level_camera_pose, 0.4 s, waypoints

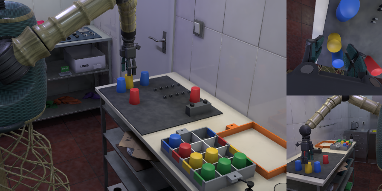R -75 733 1836, 0 100 0, 46 1 -89, 66. Base. Camera 841, 0 44 90, 100 -1 0
R481683709500600500546501411066 B500500500

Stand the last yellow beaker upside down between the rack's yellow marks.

R481691709500600500546501411066
